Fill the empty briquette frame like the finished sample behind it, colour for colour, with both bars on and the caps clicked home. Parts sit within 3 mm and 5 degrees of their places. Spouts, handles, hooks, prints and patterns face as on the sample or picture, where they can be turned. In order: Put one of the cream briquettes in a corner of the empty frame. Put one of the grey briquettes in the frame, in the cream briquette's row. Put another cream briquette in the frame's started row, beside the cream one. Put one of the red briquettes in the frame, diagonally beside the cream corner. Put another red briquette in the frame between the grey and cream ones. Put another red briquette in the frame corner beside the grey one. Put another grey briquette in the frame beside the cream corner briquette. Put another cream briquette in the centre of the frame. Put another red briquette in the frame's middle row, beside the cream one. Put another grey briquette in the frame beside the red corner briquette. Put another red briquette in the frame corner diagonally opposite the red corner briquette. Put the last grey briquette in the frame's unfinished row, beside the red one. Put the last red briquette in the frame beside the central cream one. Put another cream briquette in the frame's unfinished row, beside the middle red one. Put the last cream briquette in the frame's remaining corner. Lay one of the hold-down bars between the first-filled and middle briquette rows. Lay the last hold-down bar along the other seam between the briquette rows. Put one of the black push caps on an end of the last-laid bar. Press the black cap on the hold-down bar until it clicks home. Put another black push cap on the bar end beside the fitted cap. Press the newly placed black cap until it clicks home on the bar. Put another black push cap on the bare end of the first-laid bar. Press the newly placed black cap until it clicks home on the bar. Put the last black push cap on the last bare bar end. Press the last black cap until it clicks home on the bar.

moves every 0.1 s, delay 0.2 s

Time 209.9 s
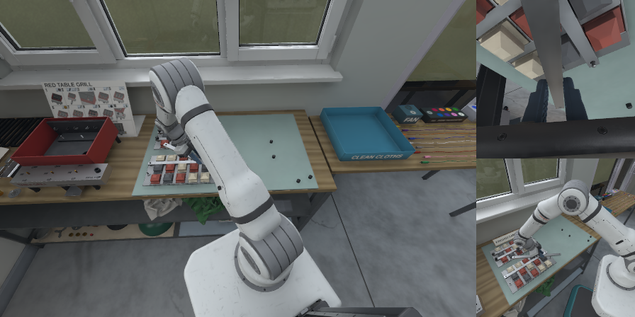C552 R451673382550585485534496594017e462555343 E473552

R478500494499483495500
R480501495498485495500
R482502495498488495500
R485502496498490496500
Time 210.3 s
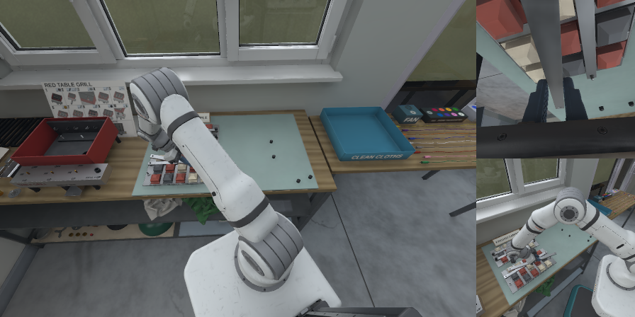C552 R442673380559581497510496599017e453558338 E473552

R488502496498491496500
R492505497498493497500
R494507498499496498500
R497507500
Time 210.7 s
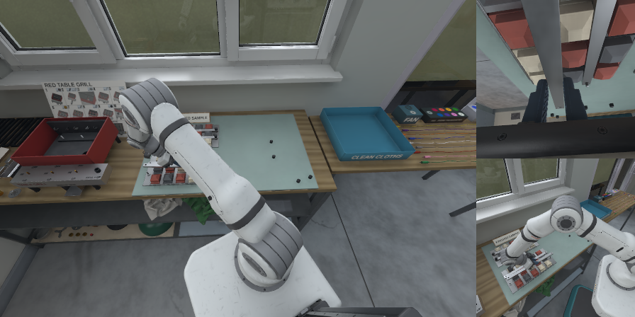C552 R437675378564577503497499600017e448562336 E473552

R499506500500499500500
hold
hold
hold
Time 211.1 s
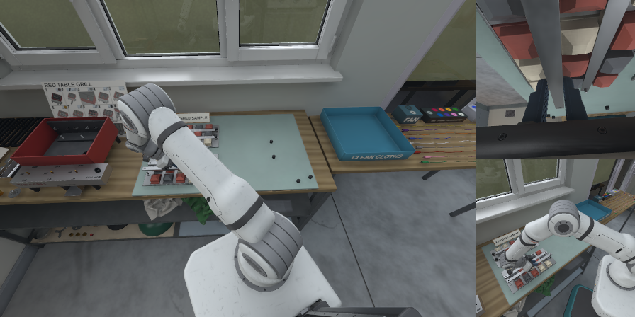C552 R436677378564576504495499600017e447564336 E473552

hold
R499503499
R499506499
R499509499
R500510500
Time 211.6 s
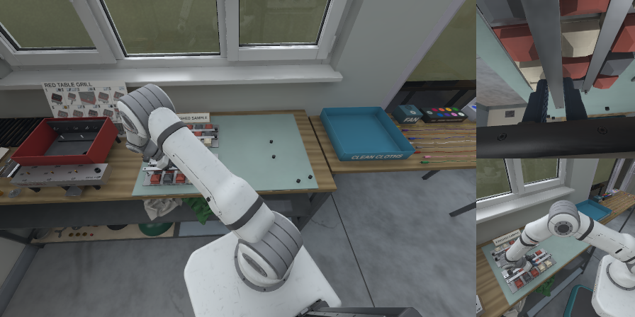C552 R436679378564577504495499600017e446565336 E473552

R500510500
R500509500
R500507499
R500505499
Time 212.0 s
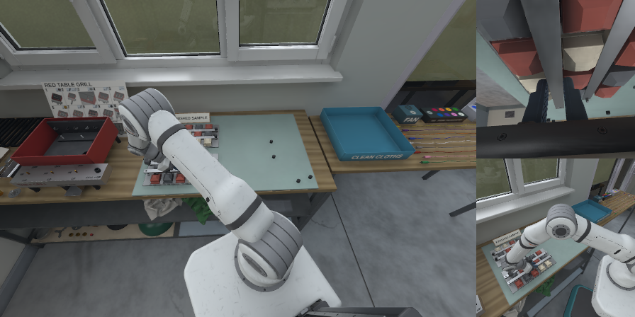C552 R436683378564576504495499600017e445568337 E473552

R500503500
R500502500
hold
hold
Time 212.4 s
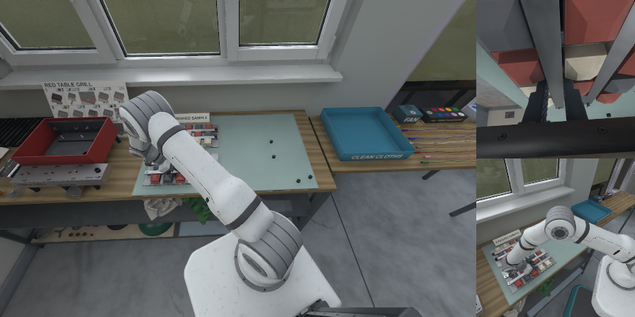C552 R436685378564576504495499600017e445569337 E473552

hold
R500499500500500499510
R500499500500500499505
hold
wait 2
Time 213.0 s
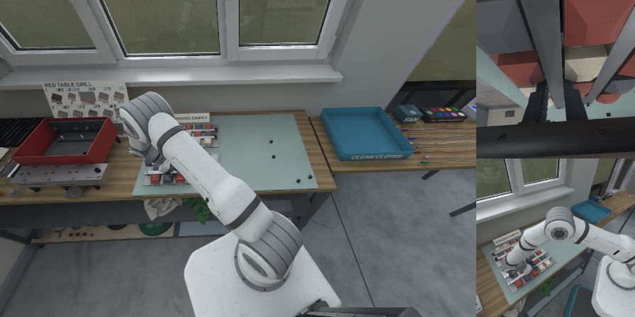C552 R436685378565576504495499600023e444570337 E473552

hold
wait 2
R500494500
R502488500500500501500
R512483499500499502500
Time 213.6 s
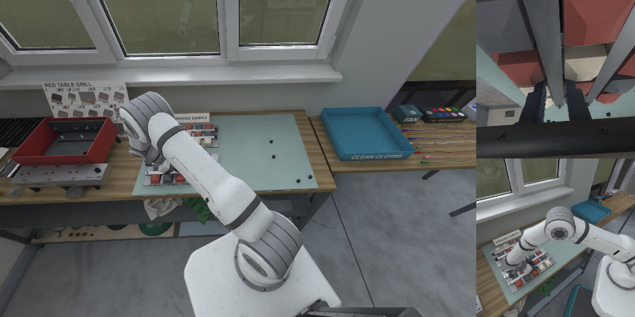C552 R436685378565576504495499600022e445570337 E473552

R525482497498498504500
R539485496497497506500
R549490496496496507500
R555495495496495508500
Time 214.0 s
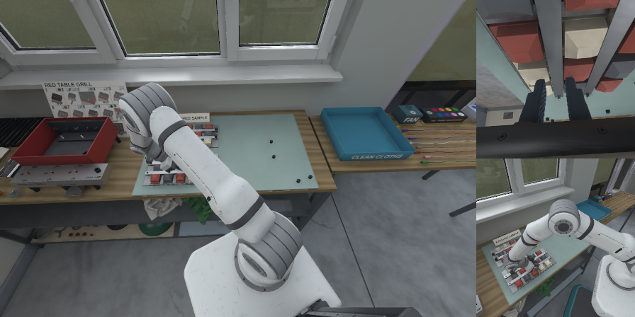C552 R442678377562579504493501600022e452558337 E473552

R555496495496494508510
R555496494496494508500
R555497494496495508500
R555497495496495508500
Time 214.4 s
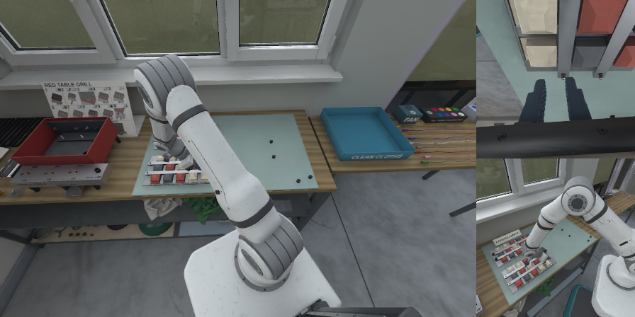C552 R464676376552585504485505599024e467545338 E473552

R555497496497494508500
R554497495497494508500
R554498494497494508500
R555499495497494508500
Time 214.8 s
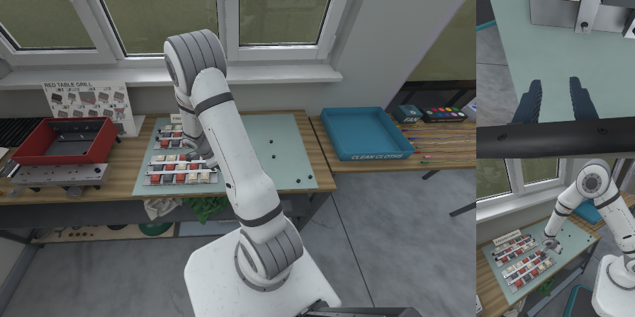C552 R487675374541591503476507597032e484536339 E473552

R555500495497494508500
R555500495498495508500
R554501495498495508500
R553502495498494508500
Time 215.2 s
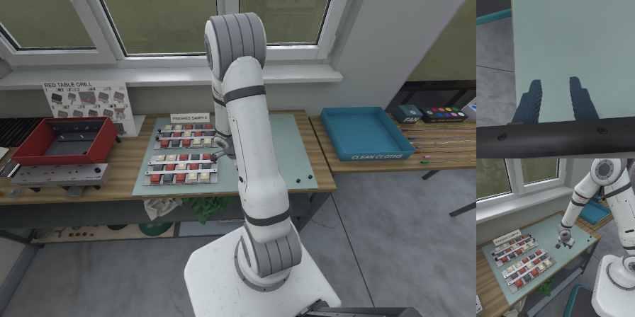C552 R510675372530595502467508594032e503532340 E473552

R552503495498494508500
R548503496499494507500
R542503497499495506500
R536504497499496505500
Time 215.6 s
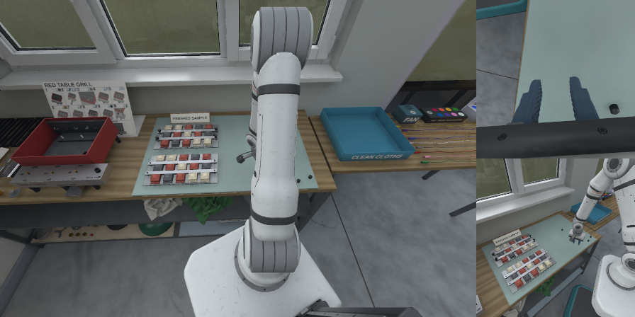C552 R532676370518598501459506591032e522531340 E473552

R533504498499496505500
R532504498499496505500
R531503497499496504500
R531504497500496504500
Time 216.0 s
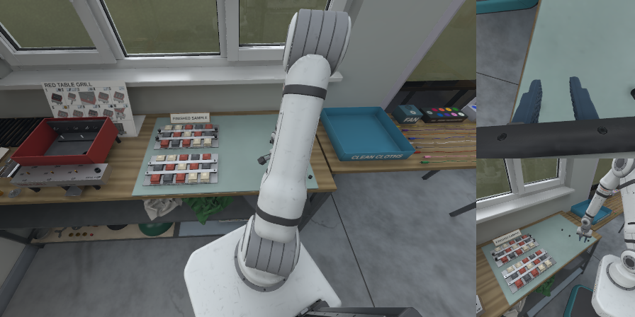C552 R545678369511599501454504589032e532532339 E473552

R530504497500496504500
R529505498500496505500
R526504498499496504500
R520503498500497503500
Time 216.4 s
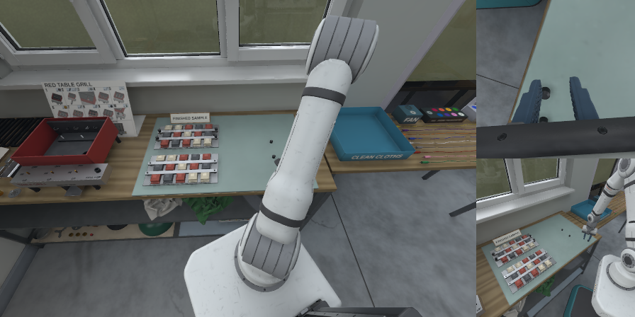C552 R559680368504600501449501586032e545535338 E473552

R512502499
R506501500
R502500500
hold
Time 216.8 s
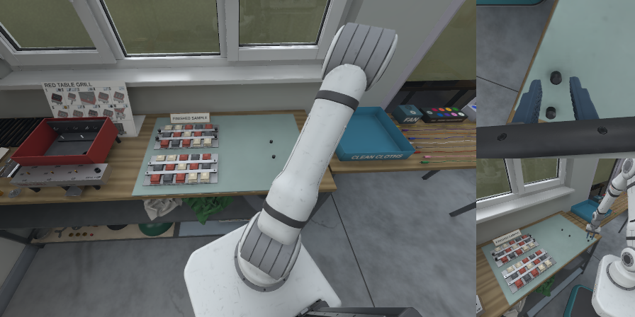C552 R567681368500600501446499584032e550536337 E473552

hold
R500503501499500500500
R501507503
R502514503
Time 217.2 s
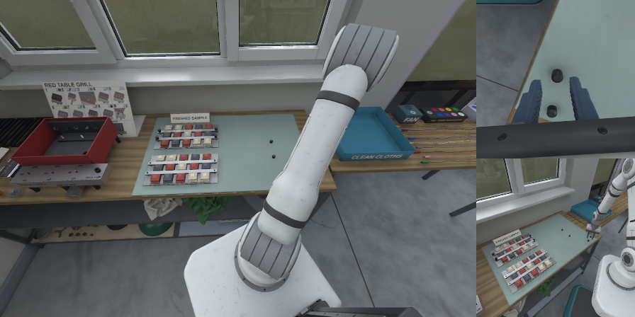C552 R567681368500600501446500584032e550537338 E473552

R501518502
R500518501
R500515500
R500510499
